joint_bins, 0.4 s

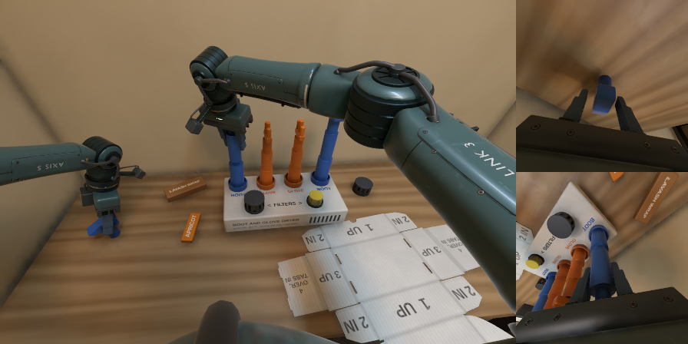R joints 97 0 -97 52 -97 88 -95, 610 -21 215, 23 -16 -96, 55 83 -1, 33. L joints 92 35 -121 68 -86 81 -28, 525 338 53, -17 30 -94, -87 -49 0, 50. Torso joints 365. Base. Head -8 41. Camera 113 -12 542, 75 -11 -66, -14 -99 0

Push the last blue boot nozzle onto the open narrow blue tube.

123 128 126 129 126 124 130 62 127 128 128 127 128 127 128 116 128 128 128 128 128 128
